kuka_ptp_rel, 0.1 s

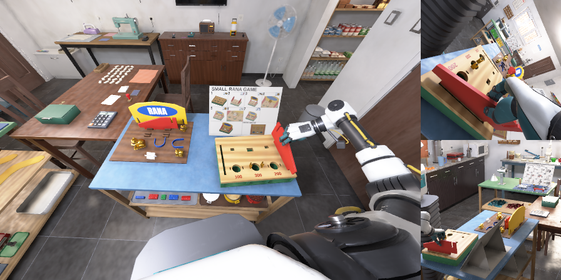R joints 12 66 79 109 -85 -100, 412 -488 945, 30 9 -95, 9 99 12, 4, tips 16 36 125, 24 55 125, 5 54 124, -10 43 55, -22 42 51. Torso joints 387. Base. Head -14 49. Camera 74 -25 1485, 63 -15 -77, -24 -97 0

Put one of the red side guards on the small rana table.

PTP_REL {A1 1.29, A2 -1.04, A3 -0.86, A4 -1.24, A5 -1.50, A6 0.53}
GRIP(0.0)
